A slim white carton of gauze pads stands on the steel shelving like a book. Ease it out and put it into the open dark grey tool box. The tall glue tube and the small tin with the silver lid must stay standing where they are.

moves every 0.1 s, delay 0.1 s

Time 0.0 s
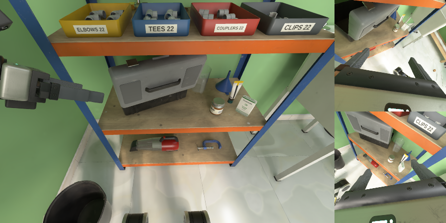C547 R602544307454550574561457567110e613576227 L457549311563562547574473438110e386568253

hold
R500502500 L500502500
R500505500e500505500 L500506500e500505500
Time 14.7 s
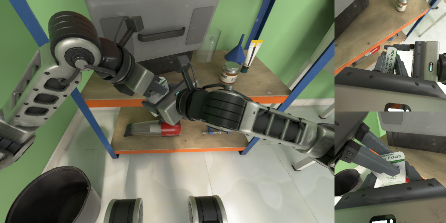C546 R492566329440542568567482572086e593567289 L497559328550573547568501426025e415564288

hold
R503501497 L500498500
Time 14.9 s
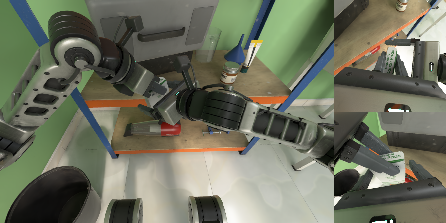C546 R492566329440542567567482572100e593567289 L497559328550573547568501426025e415564288

R509503493 L498493499
R517505492 L494487498501500501500
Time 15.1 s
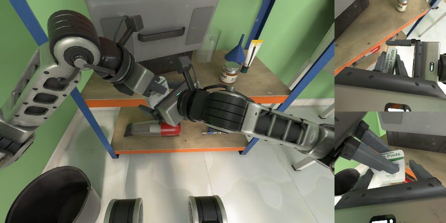C546 R494566328440542567567482572100e595567287 L497558328550573547568501426025e415563288

R524508492 L489482498502499501500
R526509495 L480480499503498502500
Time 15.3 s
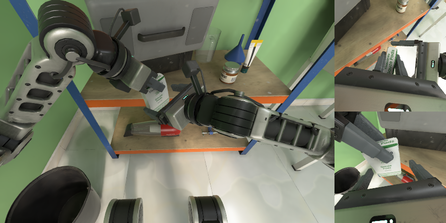C546 R499568326440542567567482572100e601567283 L494554328549572548568502427025e414561289

R524509500 L469483500505497504500
R519508502 L460486502507497505500
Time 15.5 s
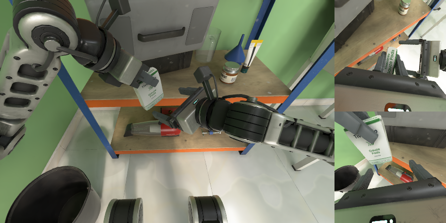C546 R505570326439542567567482572100e607565278 L488550328546572552570507429025e410558288

R514507503 L454490505509496506500
R509504502 L451493508510495507500
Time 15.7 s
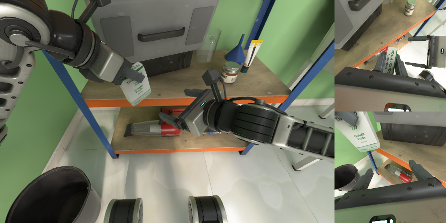C546 R508572327439542567567482572100e611563276 L478547328542570558571515431025e402557284

L451494510511495509500
L454495511512495509500
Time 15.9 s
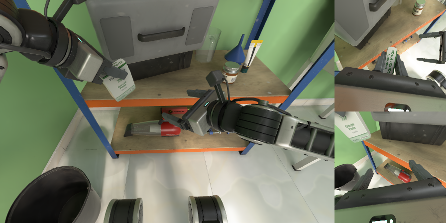C546 R509572327439542567567482572100e611563275 L470546330537568563572522434025e399556280

R500500501 L458496513512495510500e477498473
L462495515512494511500
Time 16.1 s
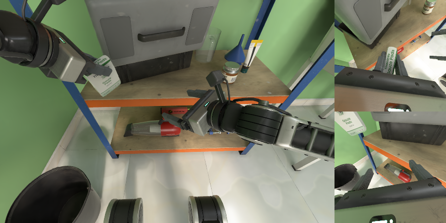C546 R509572327439542567567482572100e612563275 L457545333527563572572536441025e390554271

L466494516512494511500
L472494516511495510500
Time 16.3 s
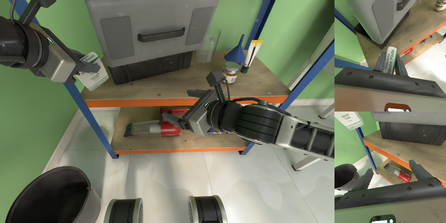C546 R509572327439542567567482572100e612563275 L451544336521560577572544447025e388554269

L479494514509496509500
L485494511506497508500
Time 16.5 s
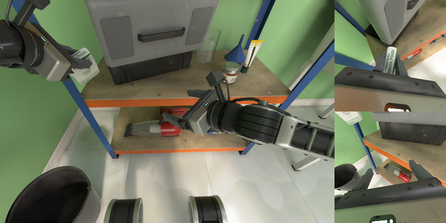C546 R509572327439542567567482572100e612563275 L445543340512554583569556454025e385553265

L490495508504498506500
L494497505503498503500
